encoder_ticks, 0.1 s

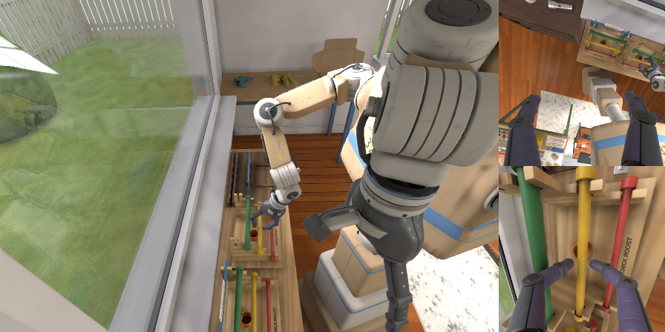R joints 78 11 -124 98 -62 -40 17, 383 -190 971, 39 -13 -91, -87 29 -41, 24, tips 0 -21 146, 0 20 147. L joints 155 4 -146 74 -80 73 -139, 389 241 1462, 0 0 -100, 0 -100 0, 126, tips 0 75 146, 0 -74 147. Torso joints 734. Base. Camera 562 361 1800, -19 -72 -67, -95 30 -4
2934,2173,632,3161,1340,1593,2246,24,0,-21,146,0,20,147,3812,2094,384,2888,1140,2878,463,126,0,75,146,0,-74,147,734,0,0,2048

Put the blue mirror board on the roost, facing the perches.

2948,2174,644,3194,1304,1594,2282,25,0,-21,146,0,21,147,3812,2095,385,2889,1140,2878,463,126,0,75,146,0,-74,147,734,0,0,2048
